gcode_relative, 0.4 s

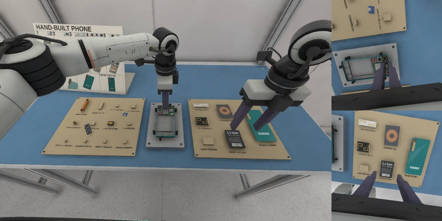R 400 -248 99, 0 1 -100, 1 -100 -1, 66. L 535 18 42, 0 0 -100, 100 2 0, 11. Base. Head 2 50. Camera 147 3 460, 65 2 -76, 3 -100 0

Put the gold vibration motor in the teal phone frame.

T2 G91 G1 X0.0 Y0.0 Z3.0 A0.0 B0.0 C0.0 S23.0
